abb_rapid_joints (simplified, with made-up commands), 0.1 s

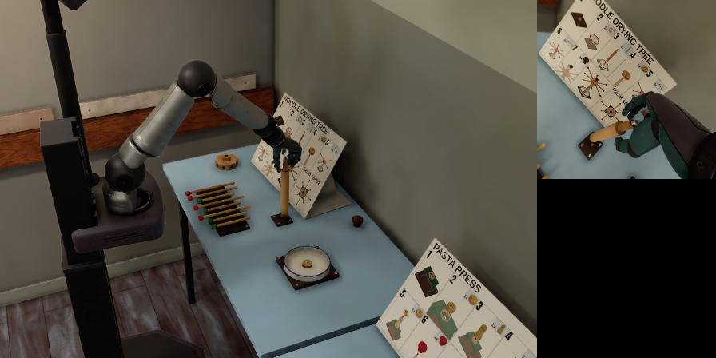R joints 9 39 27 100 -35 10 14, 597 159 980, 0 0 -100, 90 44 0, 42, tips 15 18 124, 23 75 125, 7 76 125, -10 40 66, -22 39 59. Torso joints 740. Base. Camera 14 -1545 2115, 24 80 -55, 96 -30 0
MoveAbsJ [8.6,39.1,27.4,99.7,-35.3,10.1,14.4], v10, fine, tool0;
g_MoveTo 42.1;
Set_thumb [15.4,18.2,124.0];
Set_index [23.2,75.2,125.1];
Set_middle [6.6,75.5,125.2];
Set_ring [-10.3,40.4,65.8];
Set_little [-21.9,38.6,59.4];
Set_torso [740.5];
Set_base [0.0,0.0,0.0];

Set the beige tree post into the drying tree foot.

MoveAbsJ [5.4,41.3,23.0,100.2,-36.2,6.2,15.8], v200, fine, tool0;
g_MoveTo 42.4;
Set_thumb [15.2,18.2,123.9];
Set_index [22.7,75.5,124.6];
Set_ring [-10.4,40.4,65.5];
Set_little [-21.6,38.6,59.4];
Set_base [0.1,-0.1,0.0];
